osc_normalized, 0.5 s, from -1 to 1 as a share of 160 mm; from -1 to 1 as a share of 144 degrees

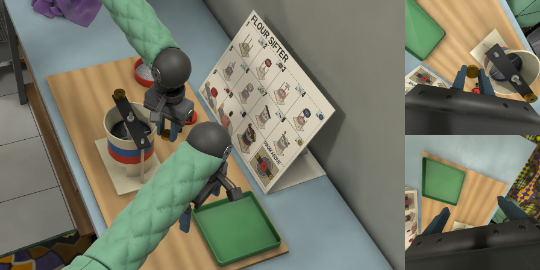R 859 -54 215, -1 0 -100, -55 -84 0, 110. L 779 180 195, -1 0 -100, -85 53 0, 27. Base. Camera 779 -906 1369, 5 68 -73, 100 0 7

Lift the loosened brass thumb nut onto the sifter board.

[-0.004, 0.001, 0.003, 0.000, 0.000, 0.000, -1.00, 0.370, 0.121, -0.486, 0.001, -0.001, -0.351, 1.00, 0.000, 0.000, 0.000]
